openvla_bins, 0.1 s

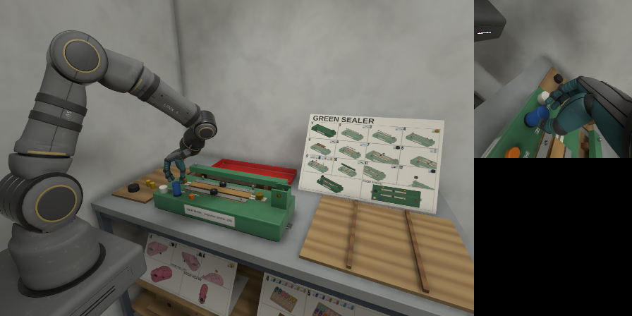R -195 68 765, -3 93 36, -89 -19 42, 26, tips 13 20 105, 20 58 106, 5 58 105. Base. Camera 437, -3 -94 -34

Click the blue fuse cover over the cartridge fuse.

128 128 128 128 128 128 83 128 128 128 128 128 128 128 128 128 128 128 128
